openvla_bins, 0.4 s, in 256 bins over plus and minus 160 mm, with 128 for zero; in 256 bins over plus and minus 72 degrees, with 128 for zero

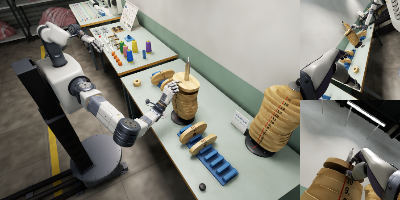R 163 -90 1068, 78 -47 41, -8 -72 -69, 7, tips 15 32 124, 15 64 126, 6 45 62, -10 43 56, -22 41 51. L -420 -365 1382, 35 78 51, -80 -4 60, 96, tips 15 12 123, 21 -106 124, 4 -106 125, -13 -107 122, -28 -104 102. Base. Camera 998, -6 -72 -69

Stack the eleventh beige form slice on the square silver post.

128 128 128 128 128 128 37 128 120 129 127 137 130 128 128 128 128 128 128 128 128 128 128 128 128 128 128 128 255 128 128 128 128 128 128 128 128 128 128 128 128 128 128 128 128 128 128
